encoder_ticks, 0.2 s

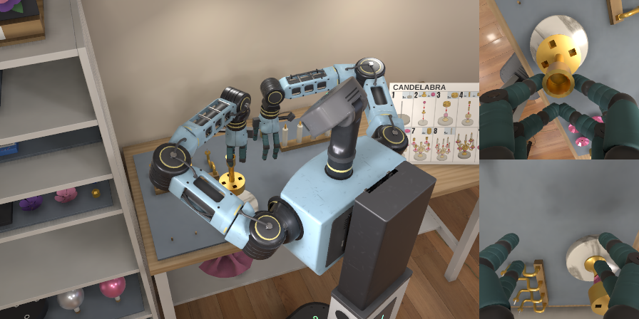R joints 106 45 -104 108 100 -79 -94, 461 -140 178, 4 9 -99, -91 42 0, 88, tips 19 -52 131, 19 52 132, -19 51 131, -19 -52 132. L joints 112 22 -96 101 -69 89 32, 412 23 253, 0 0 -100, 70 -71 0, 23, tips 18 19 129, 19 -20 130, -19 -5 126, -19 5 125. Torso joints 644. Base. Camera -455 731 1285, 57 -47 -68, -65 -76 -3
3250,2559,869,3272,3187,1153,973,88,19,-52,131,19,52,132,-19,51,131,-19,-52,132,3328,2301,953,3192,1261,3059,2407,23,18,19,129,19,-20,130,-19,-5,126,-19,5,125,644,0,0,2048

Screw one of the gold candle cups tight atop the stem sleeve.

3249,2558,869,3270,3187,1153,972,89,19,-52,131,19,53,131,-19,52,131,-19,-52,132,3293,2327,991,3217,1232,3088,2032,8,19,-6,118,19,18,108,-19,16,112,-19,-16,112,644,0,0,2048
